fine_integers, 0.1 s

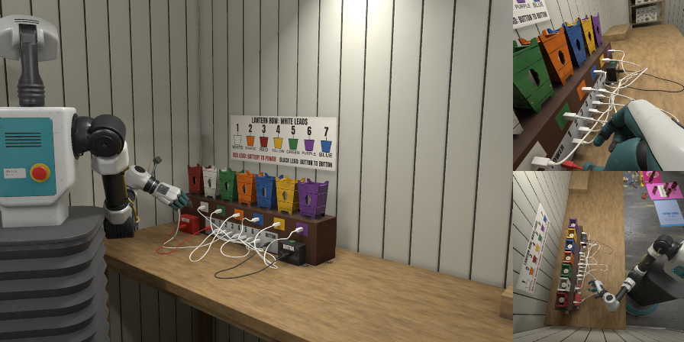R 462 -411 148, 42 -60 -68, -80 -60 4, 12, tips 15 28 124, 15 66 125, 7 44 74, -10 40 66, -21 39 60. Base. Camera -1293 -363 530, 97 -18 -14, -18 -98 0
46199,-41116,14769,23051,-11280,9816,1178,1512,2810,12436,1489,6569,12517,671,4407,7375,-996,4026,6604,-2147,3905,5956,0,0,0

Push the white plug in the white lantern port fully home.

48814,-41971,16338,23313,-11611,9848,1172,1504,2749,12407,1462,6579,12509,666,4407,7383,-997,4025,6610,-2125,3907,5965,-3,0,1
